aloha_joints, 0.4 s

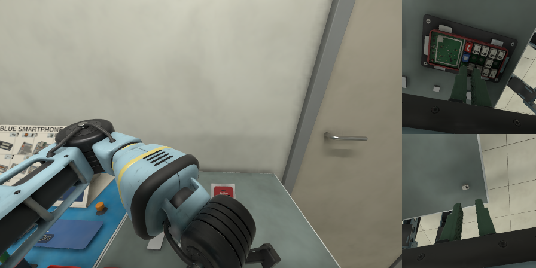R joints 146 58 -101 133 104 -88 55, 383 -231 90, 0 0 -100, 33 -94 0, 22. L joints 137 23 -96 130 -81 82 -144, 338 54 54, 0 0 -100, -94 -35 0, 8. Torso joints 301. Base. Head 22 22. Camera 232 35 437, 86 35 -38, 37 -93 0
[2.387, 0.402, -1.674, 2.269, -1.419, 1.433, -2.508, 0.08, 2.545, 1.009, -1.764, 2.325, 1.812, -1.532, 0.953, 0.20, 0.301, 0.000, 0.000, 0.000, 0.383, 0.385]

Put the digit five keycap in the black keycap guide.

[2.373, 0.349, -1.669, 2.264, -1.426, 1.424, -2.486, 0.05, 2.544, 1.010, -1.764, 2.325, 1.811, -1.531, 0.952, 0.20, 0.301, 0.000, 0.000, 0.000, 0.383, 0.385]
